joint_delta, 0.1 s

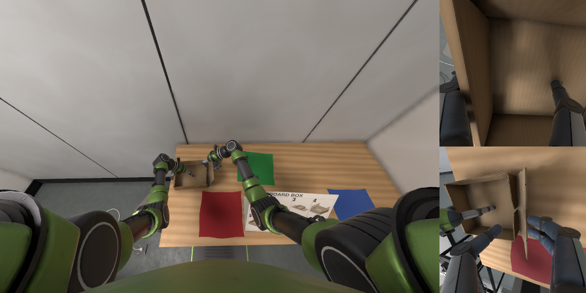R joints -17 15 74 58 -78 95, 523 58 140, -2 32 -95, 8 -94 -32, 41, tips 0 -26 144, 12 33 146, -12 33 146. L joints 14 13 61 40 -84 72, 508 255 15, 0 -2 -100, 7 -100 2, 126, tips 0 75 146, 12 -74 147, -12 -74 147. Torso joints 765. Base. Camera 102 -2 979, 56 0 -83, -1 -100 0

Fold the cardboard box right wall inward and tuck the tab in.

R543496500509459475489t500506499i500493499m500493499 L501506476499511489491t500487505i500506502m500505502 B500500500
